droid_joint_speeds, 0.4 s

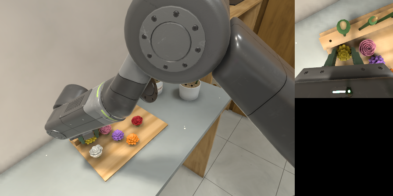R joints -56 63 61 -15 45 50, 531 516 35, 26 7 -96, 26 -97 0, 40. Torso joints 506. Camera 73 385 541, 76 -16 -63, -26 -96 -6

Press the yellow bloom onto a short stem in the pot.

[0.13, -0.30, 0.15, 0.21, 0.09, -0.71, 0.67, 0.000]
